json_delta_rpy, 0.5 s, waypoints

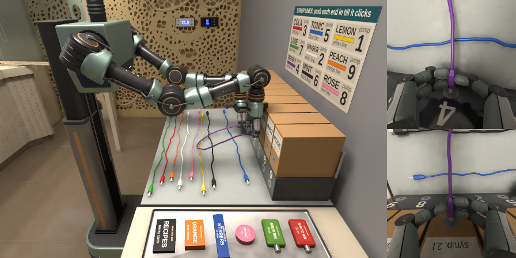R 654 -176 136, 2 0 -100, -2 100 0, 8, tips 0 -14 130, 12 11 131, -12 12 130. L 654 82 34, 4 -18 -98, 2 98 -18, 8, tips 0 13 129, 12 -12 131, -12 -12 131. Base. Camera 448 -969 592, -3 88 -47, 100 2 -3

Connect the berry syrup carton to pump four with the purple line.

{"right": {"position": {"x": 6.6, "y": -0.8, "z": 1.2}, "rotation": {"roll": 0.1, "pitch": -0.8, "yaw": 0.0}, "grip": 0.00, "thumb": {"thumb_x": 0.0, "thumb_y": 19.4, "thumb_z": -14.3}, "index": {"index_x": 0.0, "index_y": -16.7, "index_z": -10.5}, "middle": {"middle_x": 0.0, "middle_y": -17.3, "middle_z": -11.2}}, "left": {"position": {"x": 5.4, "y": 0.2, "z": -0.4}, "rotation": {"roll": -0.1, "pitch": -1.7, "yaw": 0.5}, "grip": 0.00, "thumb": {"thumb_x": 0.0, "thumb_y": -18.3, "thumb_z": -12.8}, "index": {"index_x": 0.0, "index_y": 19.0, "index_z": -13.0}, "middle": {"middle_x": 0.0, "middle_y": 16.5, "middle_z": -9.9}}, "base": {"forward": 0.0, "left": 0.1, "turn_left": 0.0}}
